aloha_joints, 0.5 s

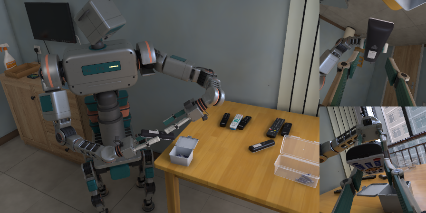R joints 29 -1 -43 77 -59 46 62, 535 197 136, 18 92 35, 98 -16 -8, 44. L joints 64 55 -50 85 -85 106 75, 550 261 190, -18 -84 -52, 98 -17 -8, 56. Torso joints 224. Camera 1722 -11 923, -87 18 -46, 24 97 -8
[1.121, 0.965, -0.872, 1.481, -1.486, 1.847, 1.302, 0.39, 0.503, -0.009, -0.753, 1.338, -1.032, 0.809, 1.081, 0.31, 0.224]

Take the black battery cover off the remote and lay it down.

[1.045, 0.940, -0.869, 1.526, -1.478, 1.745, 1.337, 0.39, 0.503, -0.010, -0.753, 1.339, -1.032, 0.810, 1.079, 0.24, 0.224]
